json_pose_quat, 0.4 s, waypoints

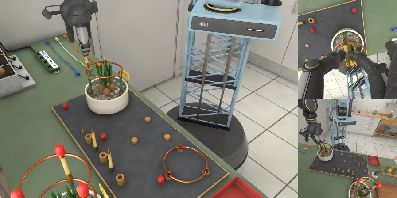R 532 -415 284, -5 -3 -100, -77 -64 5, 2, tips 0 -15 174, 30 95 177, 0 10 177, -30 95 176. Camera 1207 55 684, -74 -26 -62, -32 95 -1
{"arm": {"position": [0.532, -0.415, 0.284], "rotation": [0.021, 0.905, -0.424, -0.015], "gripper": 0.002, "thumb": [0.000, -0.015, 0.174], "index": [0.030, 0.095, 0.177], "middle": [0.000, 0.010, 0.177], "ring": [-0.030, 0.095, 0.176]}}

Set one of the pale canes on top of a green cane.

{"arm": {"position": [0.534, -0.414, 0.268], "rotation": [0.043, 0.904, -0.424, -0.028], "gripper": 0.000, "thumb": [0.000, 0.022, 0.150], "index": [0.030, 0.095, 0.176], "middle": [0.000, -0.045, 0.131], "ring": [-0.030, 0.096, 0.176]}}
